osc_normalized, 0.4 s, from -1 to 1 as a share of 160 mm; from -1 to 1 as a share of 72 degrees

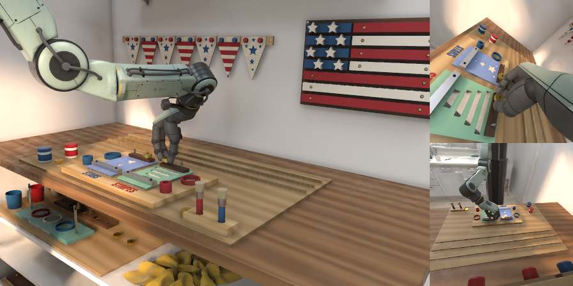R 563 192 68, -1 2 -100, -22 98 2, 18, tips 21 38 148, 30 74 149, 8 75 149, -13 52 67. Base. Camera 192 -825 380, 45 86 -24, 89 -45 2

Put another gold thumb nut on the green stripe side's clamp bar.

[-0.007, 0.005, 0.006, 0.007, 0.000, -0.481, 0.95, 0.000, 0.000, 0.000, 0.000, 0.000, 0.000, 0.000, 0.000, 0.000, 0.000, 0.000, 0.000, 0.000, 0.000, 0.000]
